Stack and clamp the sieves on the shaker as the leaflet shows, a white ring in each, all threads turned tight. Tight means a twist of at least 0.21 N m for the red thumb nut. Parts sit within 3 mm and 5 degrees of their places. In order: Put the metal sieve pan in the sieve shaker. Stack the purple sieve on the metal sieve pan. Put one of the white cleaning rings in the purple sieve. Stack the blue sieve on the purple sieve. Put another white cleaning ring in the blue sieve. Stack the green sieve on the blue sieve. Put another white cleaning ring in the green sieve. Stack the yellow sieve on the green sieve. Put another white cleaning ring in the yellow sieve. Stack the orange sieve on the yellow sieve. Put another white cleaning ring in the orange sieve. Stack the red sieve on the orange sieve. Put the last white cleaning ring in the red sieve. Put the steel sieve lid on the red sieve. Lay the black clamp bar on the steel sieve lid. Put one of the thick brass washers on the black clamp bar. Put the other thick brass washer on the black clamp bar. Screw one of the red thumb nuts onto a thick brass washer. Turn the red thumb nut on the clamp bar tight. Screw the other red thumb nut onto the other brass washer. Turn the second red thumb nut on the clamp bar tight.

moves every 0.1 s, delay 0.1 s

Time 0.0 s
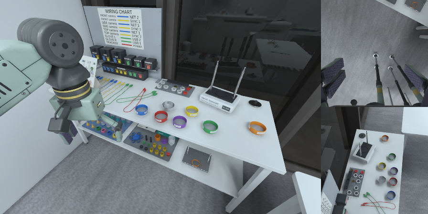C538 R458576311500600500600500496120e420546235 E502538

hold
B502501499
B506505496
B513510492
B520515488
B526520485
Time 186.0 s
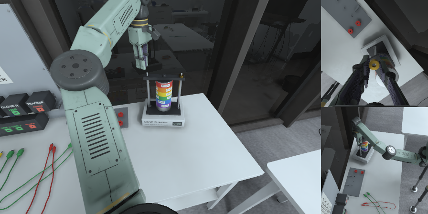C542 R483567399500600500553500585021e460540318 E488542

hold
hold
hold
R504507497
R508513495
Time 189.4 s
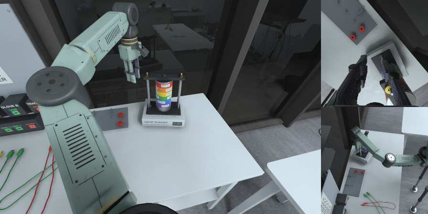C542 R470585396500600500552500585034e445548313 E488542

R476541497500485500500
R478537498500483500500
R479536499500482500500
R480534498500482500500
R480535498500482500500
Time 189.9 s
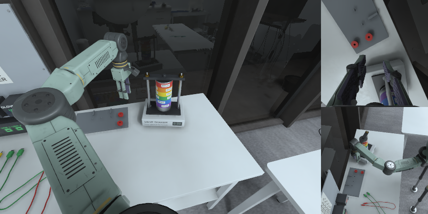C542 R457607395500600500527500596039e436558308 E488542

R480534498500483500500
R481533498500484500500
R483529498501487500500
R488521499501491501500
R492514499500495501500
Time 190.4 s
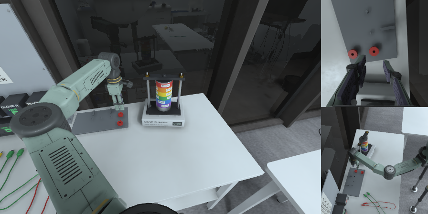C542 R446626394500600500496500600039e431567305 E488542

R496507500500498500500
R497504500500499500500
R499502500500499500500
hold
hold
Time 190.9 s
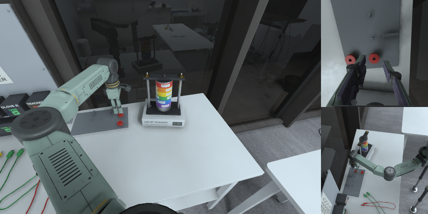C542 R444630394500600500490500600039e430569304 E488542

hold
R500508499
R500517499
R500521500
R500519500
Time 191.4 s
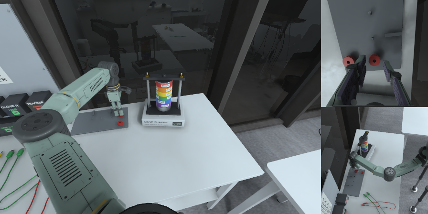C542 R444635394500600500490500600039e429571304 E488542

R500515500
R500511500
R500505500
hold
hold
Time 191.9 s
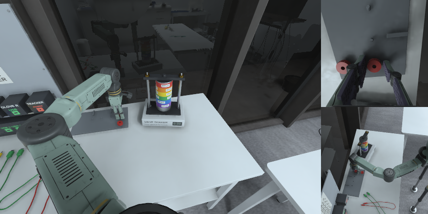C542 R444641394500600500490500600039e429574305 E488542

R500500500500500500482
hold
hold
hold
hold
hold
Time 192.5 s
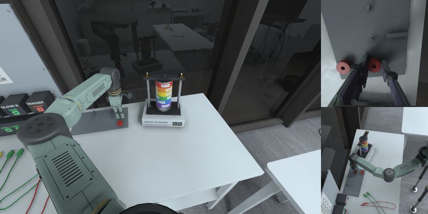C542 R444641394500600500490500600028e429574305 E488542

hold
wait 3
R500492500
R500483500
R501474500500499500500
R503467499500498500500
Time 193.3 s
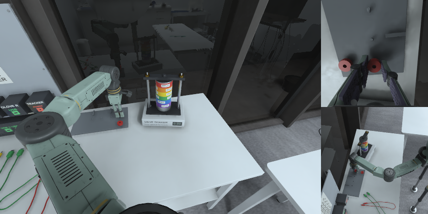C542 R444637394500600500490500600027e429572304 E488542

R510461497500495500500
R517457496500492500500
R521455495499490500500
R524454494499489500500
R524454494500489500500e509471498
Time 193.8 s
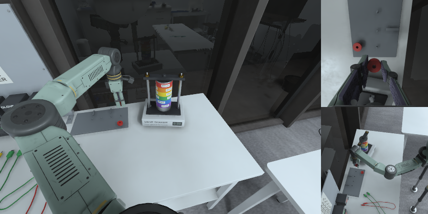C542 R450616392500600500479500598027e431561304 E488542

R524454494500488499500
R524454493499487499500
R524455494500487500500
R526455495500487500500
R528457495499487500500
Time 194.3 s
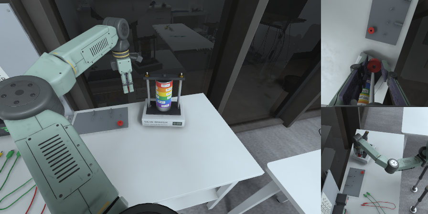C542 R464589388500600501456499590027e437546303 E488542

R534460497500487500500
R539466499500487500500
R543475502500487500500
R548482504500487500500
R551489506500487500500
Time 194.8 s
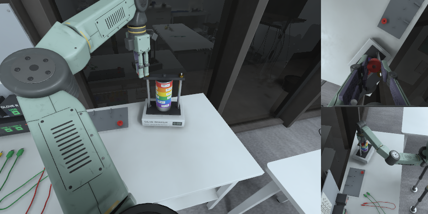C542 R484570387500600500435500576027e449535308 E488542

R551495508500488500500
R552499509500489499500
R550501508501490500500
R543501507501492500500
R534500506501494500500
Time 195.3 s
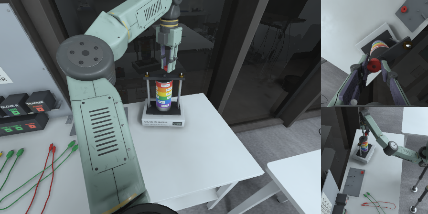C542 R512567391499600500420500560028e468533317 E488542

R524500504500496499500
R515500503500497499500
R508500502
R504500501
hold
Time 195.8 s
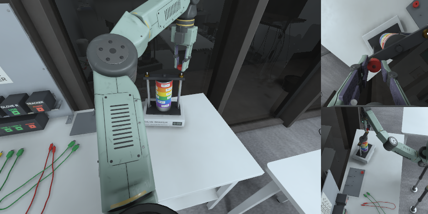C542 R524567393500600500415500553028e478533321 E488542

hold
hold
R501501502500494500500
R502503503500487500500
R502503504500485500500
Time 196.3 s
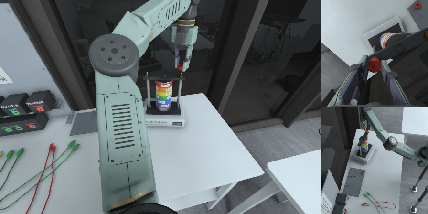C542 R525567394500600500412500548028e478533322 E488542

R502503504500485500500
R501503503500484500500
R501503503501484500500
R502503503501485500500
R502504502500487500500
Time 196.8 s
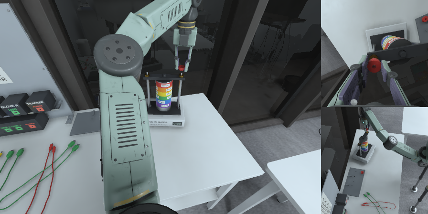C542 R526569396500600501402500520028e480534322 E488542

R501507501500491500500
R500508500500495500500
R499508500
R500506500
R500504500
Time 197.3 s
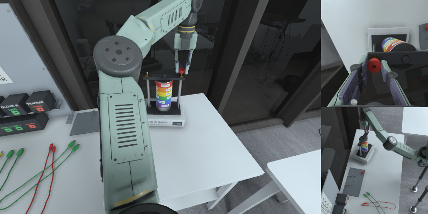C542 R526572396500600500400500507028e479535322 E488542

R500502501500504500500
R500501502500521500500
R500499502501540500490
R501499502501550500500
R501499502500551500500
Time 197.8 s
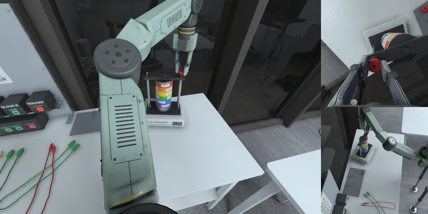C542 R526573396500600500412500547027e479536323 E488542

R501499501500551500500
R501499501501551499500
R501499501500552499500
R501499501500551500500
R501499501500552500500
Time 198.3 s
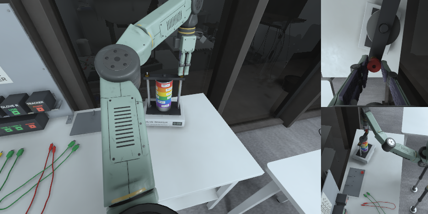C542 R526573396499600500488500599027e478539325 E488542

R501499500500552499500
R501499500500552499500
R501499500500551500500
R501499500500551500500
R500499500500551500500
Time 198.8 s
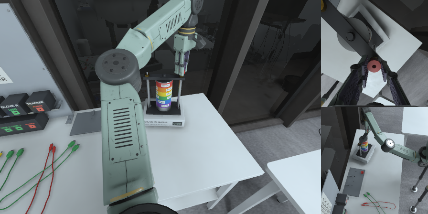C542 R526573396500600500576500565027e478542326 E488542

R500499500500551500500
R500499500500551500500
R500499500500551500500
R500499500500548500500
R500499500500529500500
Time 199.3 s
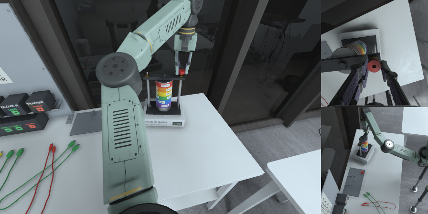C542 R526573396500600500597500475027e477545327 E488542

hold
hold
R500499500500500500500
R500499500500500500510
hold
hold
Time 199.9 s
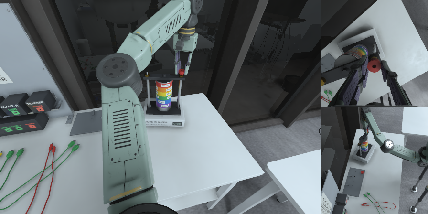C542 R526573396500600500591500459028e477545327 E488542

hold
R500500500500497500500
R500500500500479500500
R500500500500459500500
R500500500500451500500
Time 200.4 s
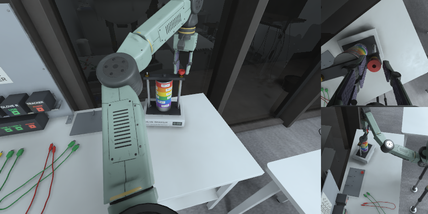C542 R527573396500600500596500472037e478545327 E488542

R499500500500448500500e501492498
R499500501500449500500
R500500500500450500500
R500500500500449500500
R500500500500449500500
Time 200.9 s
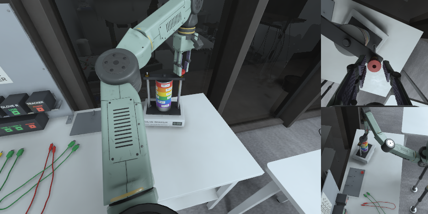C542 R526573396500600500578500563037e478542326 E488542

R500500500500450500500
R500500500500449500500
R500500500501448500500
R499500500501449500500
R499500500500450500500
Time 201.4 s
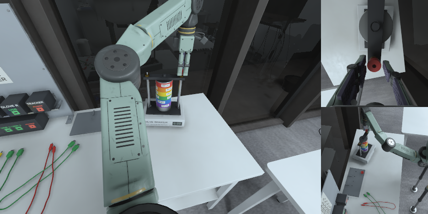C542 R526573396500600500491500600037e478539325 E488542

R500500500500450499500
R501500500500449499500
R499500500500449500500
R500500500500449500500
R500500500500450500500
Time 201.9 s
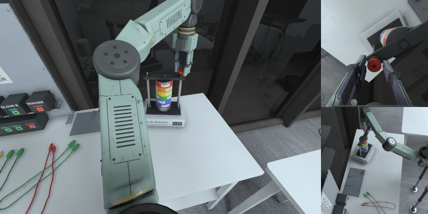C542 R526573396500600500413500549037e478537323 E488542

R500500500500450500500e500499500
R500500500500449500500
R500501499500449500500e499501500
R500500499500449500500
R500500500500449500500e501499500
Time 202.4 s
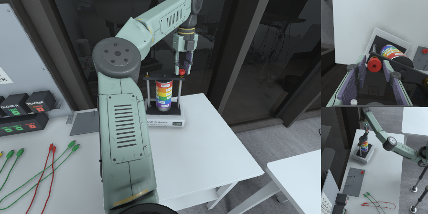C542 R526573396500600500411500455037e478536323 E488542

R500500500500449500500
R500500500500450500500e499503502
R500500500500448500500
R500501500500448500500
R501500500500450500500
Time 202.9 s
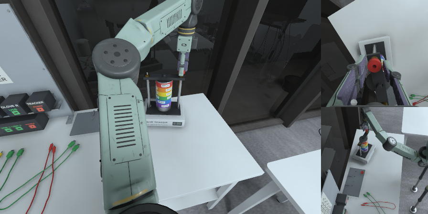C542 R526574396500600500487500401037e478536323 E488542

R501499500500458500500
R500500500500466500500
R500500500500477500500
R499500500500485500500
R500500500500493500500
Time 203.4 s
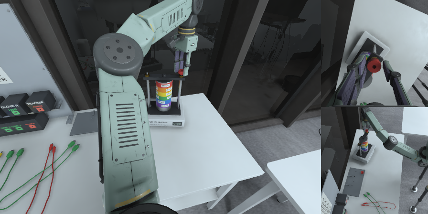C542 R526574396500600500556500417037e479533322 E488542

hold
hold
R500500500500500500486
hold
hold
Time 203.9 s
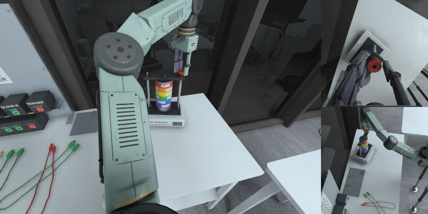C542 R526574396500600500561500421037e480533321 E488542

hold
hold
hold
R500500500500504500494
R500500500500523500500
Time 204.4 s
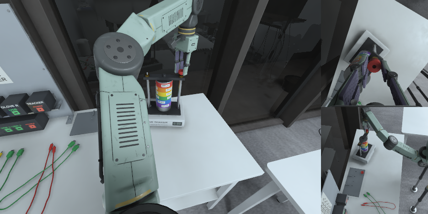C542 R526574396500600500561500421028e479533321 E488542

R500500500500543500500
R500500500500552500500
R500500500500554500500
R500500500500554500500
R500500500499555500500
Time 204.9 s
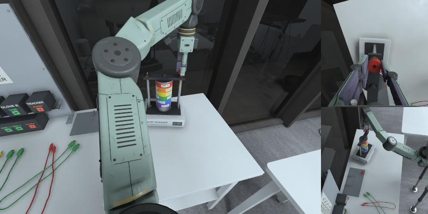C542 R526574396500600500491500400027e478535323 E488542

R500500500499554500500
R500500500500554500500
R500500500500553500500
R500500501500554500500
R500500501500555500500
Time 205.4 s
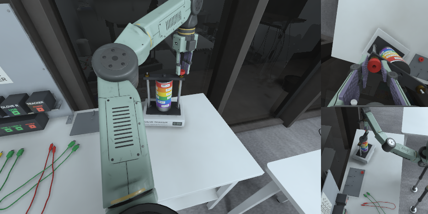C542 R526574396500600500410500457027e477539324 E488542

R500500501500555500500
R500500501500553500500
R500500501500554501500
R500500501500554501500
R500500500500554500500
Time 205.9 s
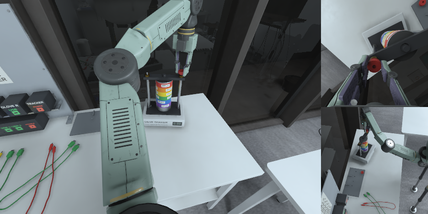C542 R526574396500600500417500556027e477542326 E488542

R500500500500555500500
R500500500500555500500
R501500500500554500500
R500500500500554500500
R500500500500553500500
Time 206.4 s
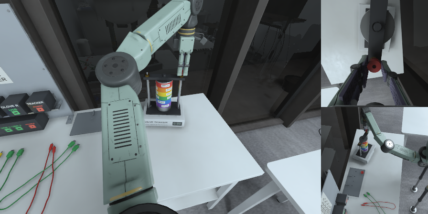C542 R526574396500600500507500600027e477545327 E488542

R500500500500554500500
R500500500500555500500
R500500500500554500500
R500500500500553500500
R500500500500555500500
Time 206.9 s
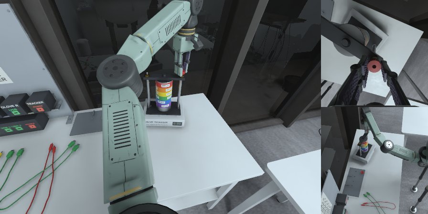C542 R526574396500600500589500546027e477547328 E488542

R500500500500555500500
R500500500500550500500
R500500500500532500500
hold
hold
